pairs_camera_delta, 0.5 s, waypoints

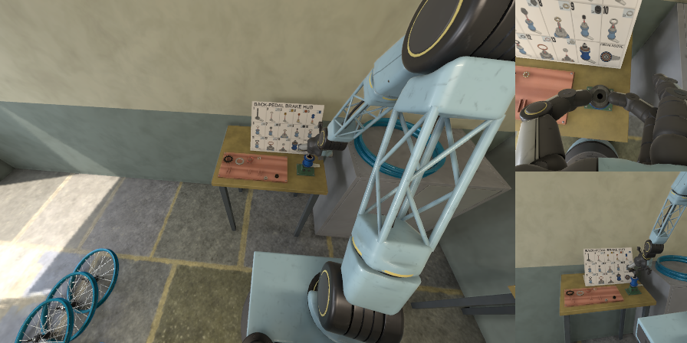R 280 -114 970, 2 1 100, 100 3 -2, 26, tips 0 -27 158, 30 95 176, 0 22 161, -30 94 176. Camera 867, 0 -61 -79

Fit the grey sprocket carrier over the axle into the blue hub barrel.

position x=+0 y=+22 z=+30 rotation rx=+0.1 ry=+0.0 rz=+0.0 grip=-15 thumb thumb_x=+0 thumb_y=+6 thumb_z=-3 index index_x=+0 index_y=+0 index_z=+0 middle middle_x=+0 middle_y=-10 middle_z=-5 ring ring_x=+0 ring_y=+0 ring_z=+0
